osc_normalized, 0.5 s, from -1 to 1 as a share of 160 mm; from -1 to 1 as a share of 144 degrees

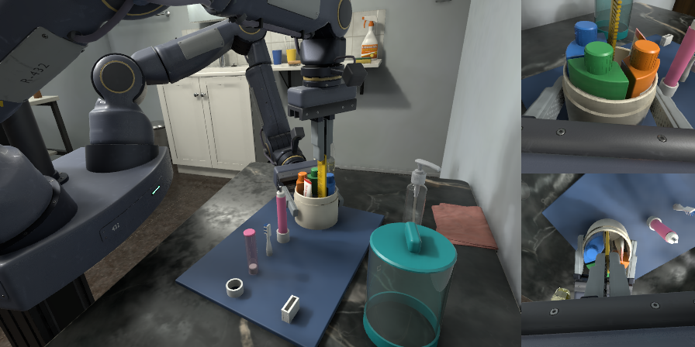R 524 72 164, 0 0 -100, -81 -59 0, 3. L 513 92 42, 42 -87 -26, -90 -43 0, 89. Base. Camera 526 -466 365, -20 89 -41, 98 18 -8

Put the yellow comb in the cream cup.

[-0.003, -0.001, -0.122, 0.000, 0.000, 0.000, 1.00, 0.000, 0.000, 0.000, 0.000, 0.000, 0.000, -0.47, 0.000, 0.000, 0.000]
